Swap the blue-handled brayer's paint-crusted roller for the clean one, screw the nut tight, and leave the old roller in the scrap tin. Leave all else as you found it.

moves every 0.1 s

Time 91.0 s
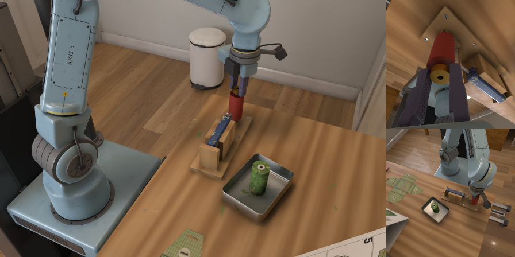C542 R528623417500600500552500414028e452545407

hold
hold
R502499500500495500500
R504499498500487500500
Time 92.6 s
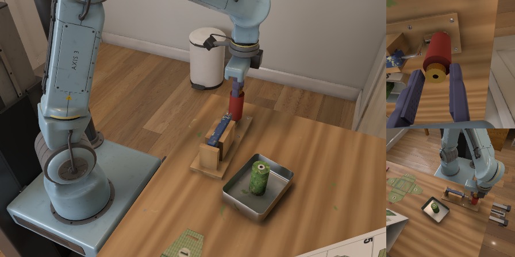C542 R528623424500600499527501596034e455545401

R493500501501448500500
R492500499501448500500
R492500497500448500500
R493500497500448500500
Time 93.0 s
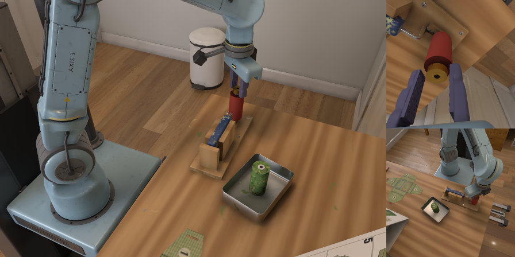C542 R525623423500600500450500587034e453544398

R494500496501450500500
R496500495501451500500
R497499494500451500500
R497500493500451500500
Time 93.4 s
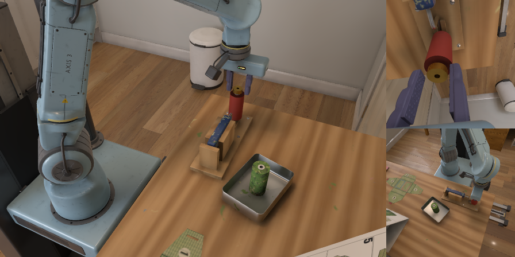C542 R523623421500600500405500530034e451543395

R498500493500452500500
R500500493500452500500
R502500493501452500500
R503500493501452501500e501500499
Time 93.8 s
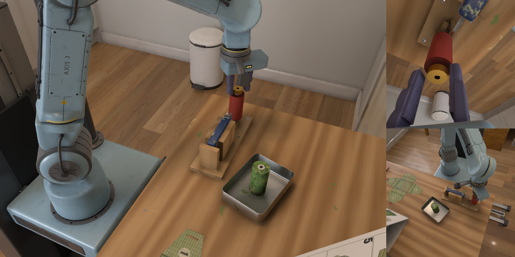C542 R523623418500600500408500460034e451543393

R503500494500453500500
R503500496500458500500
R503499496500467500500
R503500498500480500500
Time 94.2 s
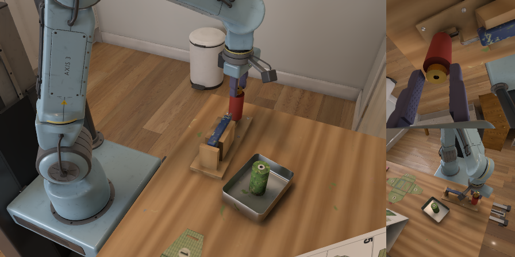C542 R524623416500600500445500417034e452543392

hold
hold
hold
R501500503500500500497
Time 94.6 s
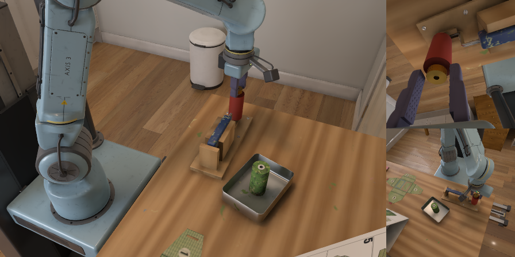C542 R525623416500600500447500415034e452543392

R502501505
R501501503500500500469
hold
hold
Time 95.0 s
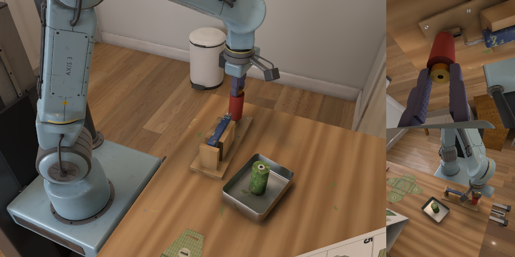C542 R525623417500600500447500415023e453543392

hold
hold
R500500500500502500500
R499500501500514500500
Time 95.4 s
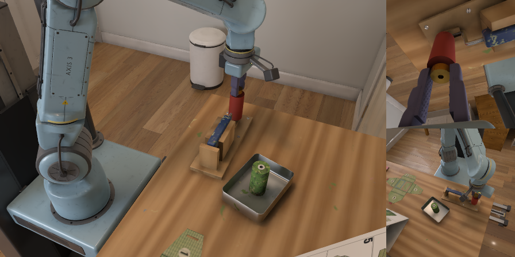C542 R525623417500600500443500418022e453543392

R498500502500528500500
R497500503500539500500
R497500504500546500500
R498500505500548500500
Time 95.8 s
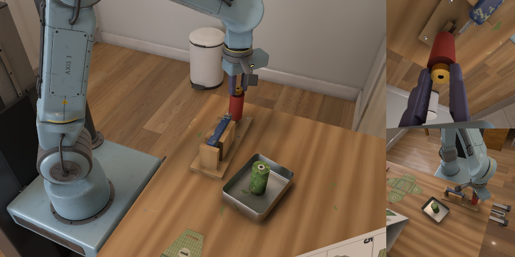C542 R524623419500600500406500465022e452543393

R499500505500549500500
R500500505500549500500
R500500505500549500500
R501500505500549500500
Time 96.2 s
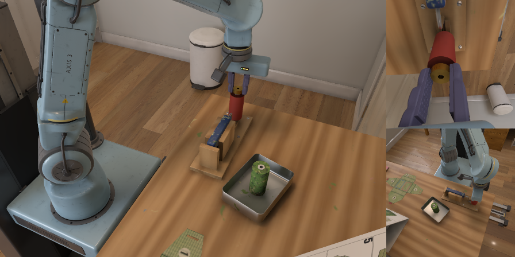C542 R524623421501600500407501537022e452543395

R502500504500549500500
R503500504500549501500
R503500503500550501500
R504501503500551501500e502502509
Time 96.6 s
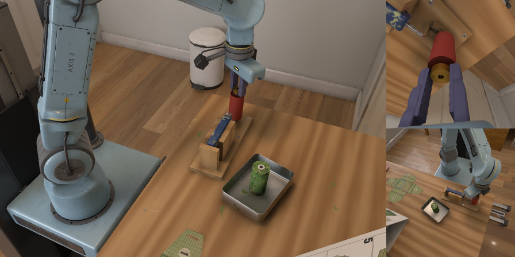C542 R525623422501600500458500591022e453544397

R504501502500551500500
R505501501500551500500
R505500500500552500500
R505501499500552501500
